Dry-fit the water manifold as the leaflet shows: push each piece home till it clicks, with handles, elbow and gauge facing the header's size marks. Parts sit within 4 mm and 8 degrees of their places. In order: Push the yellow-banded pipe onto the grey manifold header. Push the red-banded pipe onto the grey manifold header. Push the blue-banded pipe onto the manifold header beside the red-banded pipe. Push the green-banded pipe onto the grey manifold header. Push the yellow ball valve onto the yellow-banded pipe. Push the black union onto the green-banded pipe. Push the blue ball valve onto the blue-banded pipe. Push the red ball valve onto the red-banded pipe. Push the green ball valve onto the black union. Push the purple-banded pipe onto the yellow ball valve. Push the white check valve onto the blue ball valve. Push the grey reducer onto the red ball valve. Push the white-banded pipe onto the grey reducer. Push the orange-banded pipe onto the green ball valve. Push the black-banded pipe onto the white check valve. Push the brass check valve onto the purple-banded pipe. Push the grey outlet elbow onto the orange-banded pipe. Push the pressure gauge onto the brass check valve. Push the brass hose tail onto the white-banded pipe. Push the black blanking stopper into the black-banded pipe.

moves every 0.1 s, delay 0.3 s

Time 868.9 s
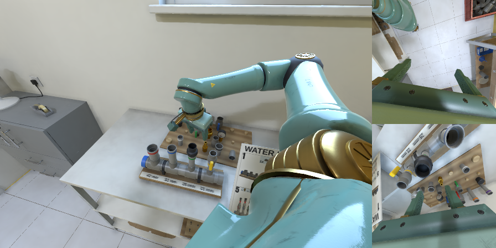C540 R517602360518596523422499563054e578537344 L371531155500600499430499428110e400500216 E454540

R525518546504493498500
R526519547504493498500
R526518547504494498500
R525518546504494498500
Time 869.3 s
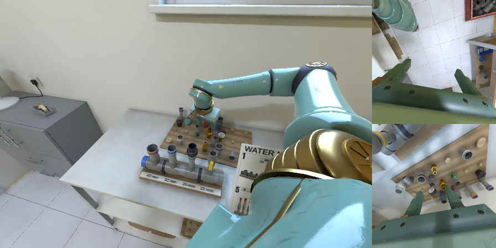C540 R528609380518594529416499554054e584540341 L371531155500600499430500428110e400500217 E454540

R525518546504493498500e496500503
R525518546504493498500
R525517547504493499500
R525518546504493498500
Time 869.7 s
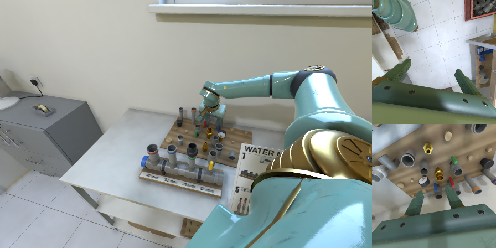C540 R539618400518592535411500546054e584542341 L371531155500600499430499428110e400500217 E454540

R525518546504493498500
R523516542504494499500
R519513535504495499500
R513508523503496499500
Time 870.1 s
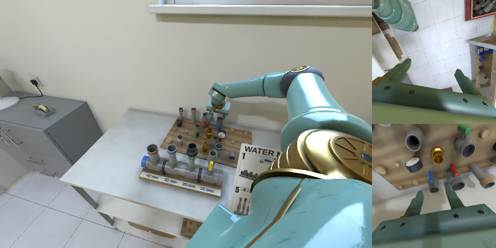C540 R550625419517590541407500538054e578544344 L371531155500600499430499428110e400500217 E454540

R506503510
hold
R499500500
hold
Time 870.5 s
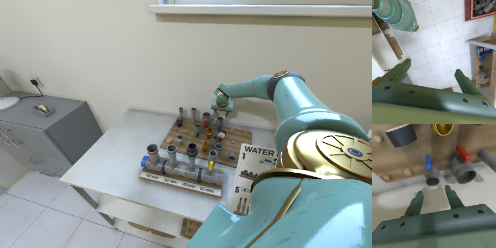C540 R556629430515588545405500532054e572547346 L371531155500600499430499428110e400500216 E454540

R500508500
R501521500
R501527500499500500500
R500525500
